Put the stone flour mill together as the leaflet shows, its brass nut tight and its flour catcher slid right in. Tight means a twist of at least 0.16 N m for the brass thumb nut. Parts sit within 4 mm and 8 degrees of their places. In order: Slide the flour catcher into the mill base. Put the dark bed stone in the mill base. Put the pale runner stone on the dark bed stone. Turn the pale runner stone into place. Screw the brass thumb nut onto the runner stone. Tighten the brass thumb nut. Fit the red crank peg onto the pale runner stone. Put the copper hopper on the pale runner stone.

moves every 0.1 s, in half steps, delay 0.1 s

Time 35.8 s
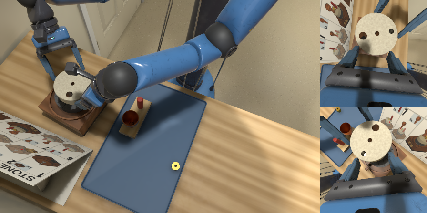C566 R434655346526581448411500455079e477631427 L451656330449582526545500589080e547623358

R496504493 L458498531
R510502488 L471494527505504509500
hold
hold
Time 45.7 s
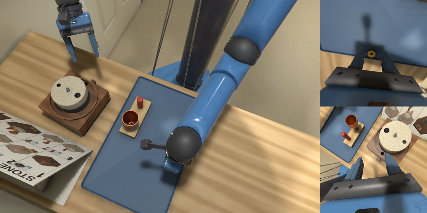C566 R447655361518583447405500469060e493634442 L518686285497600502537500593046e563627351

L518508491497500495500
L505502497
hold
hold
L500508500
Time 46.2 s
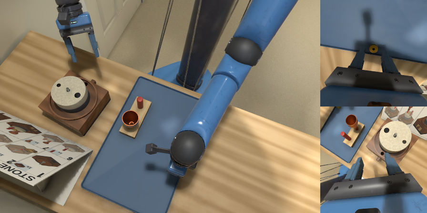C566 R447655361518583447405500469060e493634442 L522688283500600500537500593046e564627351

L500518500500500500493
L498528501
L498536501500500500491
L500532500
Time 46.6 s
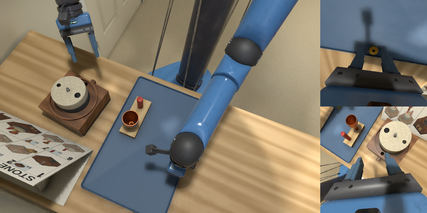C566 R447655361518583447405500469060e493634442 L522692283500600500537500593046e564626350

L500522500
L500510500
hold
hold
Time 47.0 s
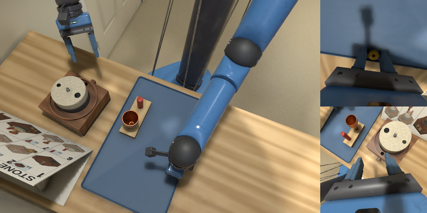C566 R447655361518583447405500469060e493634442 L522697283500600500537500593037e563626350

L501500502500500500463
hold
hold
hold
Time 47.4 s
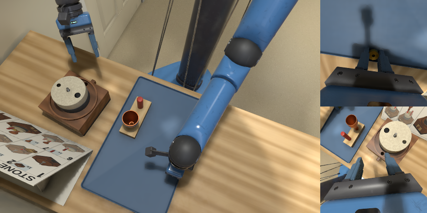C566 R447655361518583447405500469060e493634442 L522697283500600500537500593026e563626350

L500498500
L500492500
L500484500
L500476500
L500470500
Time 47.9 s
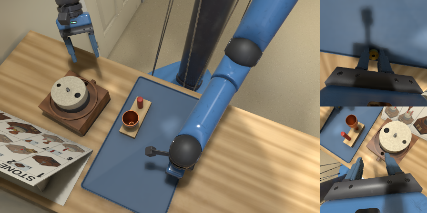C566 R447655361518583447405500469060e493634442 L522695283500600500537500593026e563626350

L500472500
L500480500
L500490500
hold
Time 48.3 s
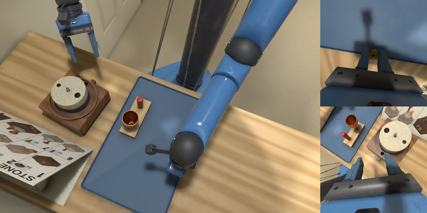C566 R447655361518583447405500469060e493634442 L522690283500600500537500593026e564626351

L500498500
hold
R499500503 L498498501
R490500507500504500500 L490492507
R481498515500508500500 L476482515500498500500
R463498524500514500500 L458470527500494500500
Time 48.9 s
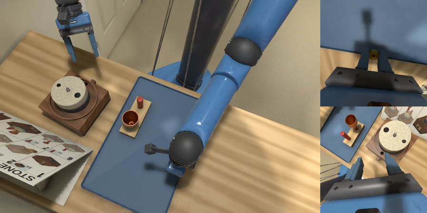C566 R446655362517583447405500470060e494634442 L521689283500600500537500593026e563627351

R451500532500518500500 L440460536500492500500
R446500535500518500500 L423452547500490500500
R448500534501518502500 L412446556500488500500
R459500526501516502500 L405446559500486500500
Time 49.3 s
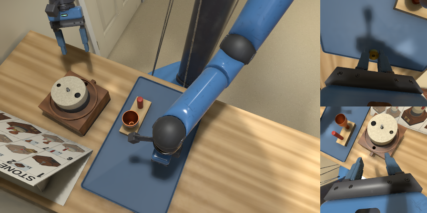C566 R435655369510583445401500484060e493634441 L505679293500600499530501595026e557625353

R473500517500510500500 L403450560503486501500
R487500509500506500500 L401456561503486501500
L401460561501486502500
L400462564500486500500
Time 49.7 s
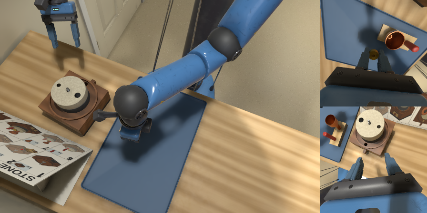C566 R430655372506583444400500490060e493634441 L486670304500600500521500598026e548622354

L400464564500486500500
L398468563501488502500
L396474564501488502500
L396482564500486500500
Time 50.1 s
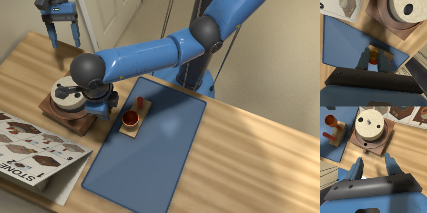C566 R430655372505583444400500491060e493634441 L464662318500600500511500599026e533615355

L399490562499486503500
L410494556499488503500
L423498547501490502500
L445498533501492502500
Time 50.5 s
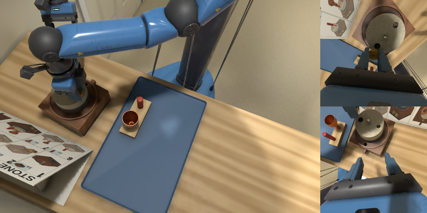C566 R430655372505583444400500491060e493634441 L442660332501600500500500600026e517602358

L467498519501494502500
L486500507
L496498502
hold
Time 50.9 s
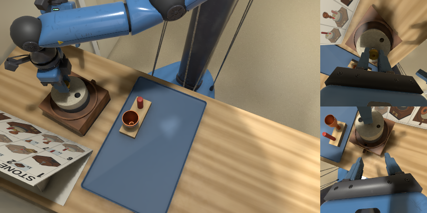C566 R430655372505583444400500491060e493634441 L433660337500600500496500600026e509592360

hold
L502504499
L502510499497500499500
L502514499
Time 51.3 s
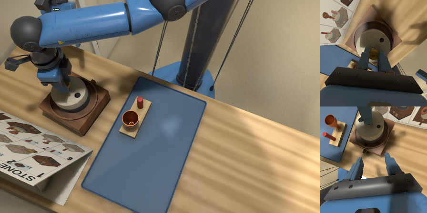C566 R430655372505583444400500491060e493634441 L433660337500600500496500600026e509592360

L500514500
L499512498
L499510498
hold
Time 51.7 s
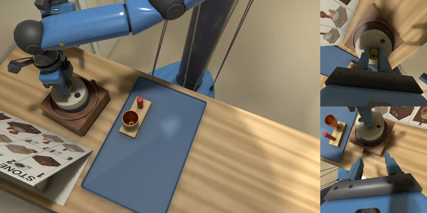C566 R430655372505583444400500491060e493634441 L433663337500600499496501600026e509591360

L500504500
hold
hold
L500504500500550500500
L500504500500598500500
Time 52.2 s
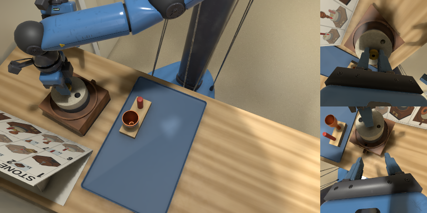C566 R430655372505583444400500491060e493634441 L433663337500600499496501600026e508591359

L502504499500614500500
L502504499500616500500
L501504497500614500500
L501504497499614498500
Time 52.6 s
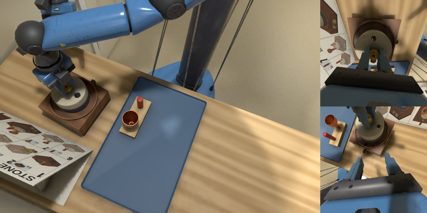C566 R430655372505583444400500491060e493634441 L433663338500600500569501572025e509592360

L500504496499616498500
L500504496500616500500
L500504496500616500500
L498504496499616498500
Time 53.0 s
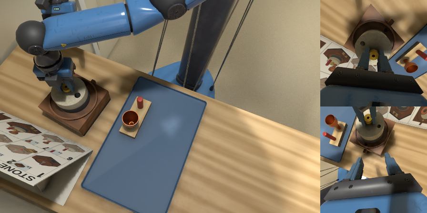C566 R430655372505583444400500491060e493634441 L433664338500600500598500482025e509592360

L498504496499616498500
L498504496500614500500
L496504497500614500500
L496504497500616500500
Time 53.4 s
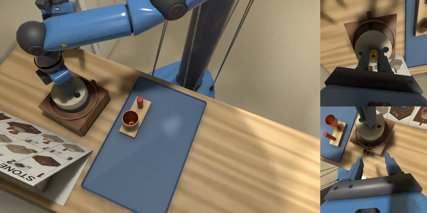C566 R430655372505583444400500491060e493634441 L434664338500600500558500418025e509592359

L496504497500616500500
L495504498500616500500
L495504498500616500500
L496504500500616500500
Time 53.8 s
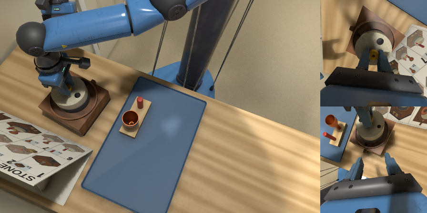C566 R430655372505583444400500491060e493634441 L434664337500600500474500404025e509592359

L496504500500616500500
L496504502500616500500
L496504502500616500500
L497504504500616500500
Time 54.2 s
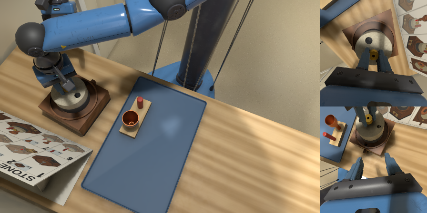C566 R430655372505583444400500491060e493634441 L434664337500600500409500459025e509591359

L497504504500614500500
L499504503500616500500
L499504503500616500500
L501504502500608500515
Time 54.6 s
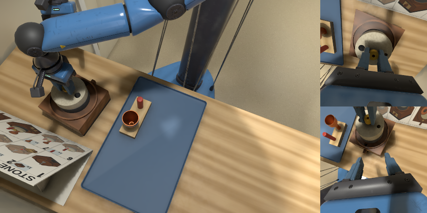C566 R430655372505583444400500491060e493634441 L433664337500600500410500544025e509591359

L501504502500570500511
L501504502500530500500
hold
hold
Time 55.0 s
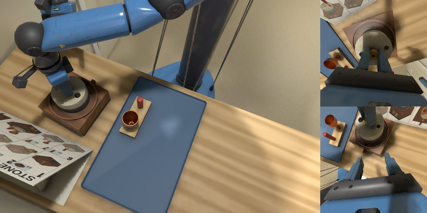C566 R430655372505583444400500491060e493634441 L433664337500600500446500584027e508591359

hold
hold
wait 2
L500498500500452500500
R500500500 L500498500500402500500
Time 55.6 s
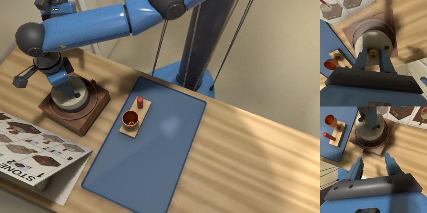C566 R430655372505583444400500491060e493634441 L433664337500600500442500582036e509591359

L500498500500386500500
L501498502500386500500
L501498502500386500500
L502500499500386500500
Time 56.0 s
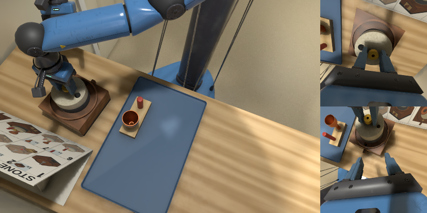C566 R430655372505583444400500491060e493634441 L433664337500600500402500520036e509591359

L502498499500386500500
L500498500500386500500
L500500500500386500500
L501500502500386500500
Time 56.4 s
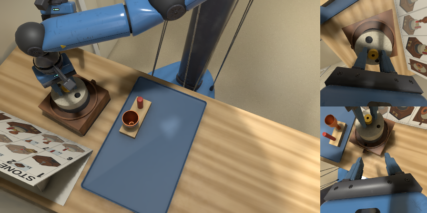C566 R430655372505583444400500491060e493634441 L433664337500600500422500437036e509592359

L501498502500386500500
L500498500500386500500
L500500500500386500500
L502500499500386500500
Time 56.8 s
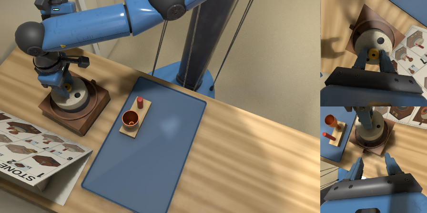C566 R430655372505583444400500491060e493634441 L433664337500600500499500400036e509592359

L500500500500384500500
L500500500500384500500
L500498500500386500500
L500498500500386500500
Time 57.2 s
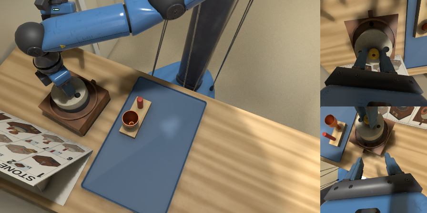C566 R430655372505583444400500491060e493634441 L433664337500600500584500445036e509591359

L500500500500386500500
L501500502498386501500
L501500502498386501500
L500500500501386502500
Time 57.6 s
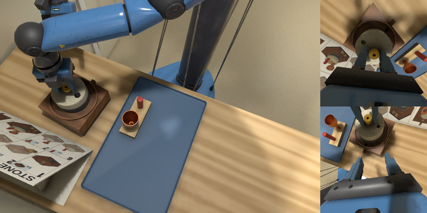C566 R430655372505583444400500491060e493634441 L433664337500600500598500519036e509591359

L502498499501386502500
L502500499500386500500
L500500500500386500500
L498498501500394500484
